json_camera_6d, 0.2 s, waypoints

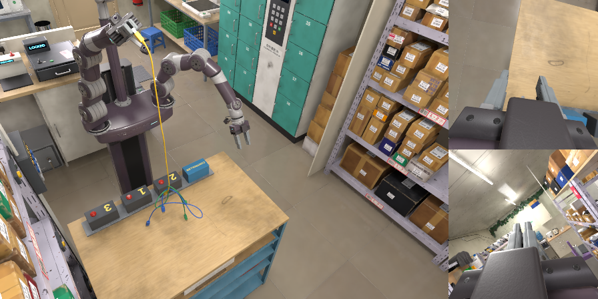R -253 -330 814, 45 26 -85, -69 71 -14, 7. L 103 -26 1608, 24 91 33, -80 38 -46, 50. Base. Camera 1358, 5 -71 -70
{"right": {"position": [-0.253, -0.330, 0.814], "rotation": [-0.568, -0.654, -0.500, -0.690, 0.709, -0.143], "gripper": 0.007}, "left": {"position": [0.103, -0.026, 1.608], "rotation": [0.547, 0.154, -0.823, -0.801, 0.380, -0.462], "gripper": 0.050}, "base": [0.000, 0.000, 0.000]}

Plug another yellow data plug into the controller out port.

{"right": {"position": [-0.256, -0.361, 0.795], "rotation": [-0.636, -0.647, -0.422, -0.648, 0.744, -0.165], "gripper": 0.000}, "left": {"position": [0.103, -0.026, 1.608], "rotation": [0.548, 0.154, -0.822, -0.801, 0.380, -0.462], "gripper": 0.050}, "base": [0.000, 0.000, 0.000]}
